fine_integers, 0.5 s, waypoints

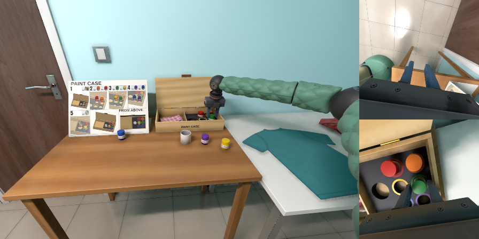R 901 -419 852, 17 -3 -99, -16 -99 0, 40. L 741 564 963, 0 1 -100, 98 -19 0, 29. Base. Camera 150 -21 1243, 86 -22 -46, -24 -97 0
90122,-41933,85248,31068,-2427,2692,4001,74108,56360,96261,-24208,-19919,-29,2855,0,0,0

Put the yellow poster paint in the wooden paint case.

89483,-41844,88422,31061,-2428,2673,4301,74116,56350,96260,-24207,-19918,-28,2855,3,-4,2
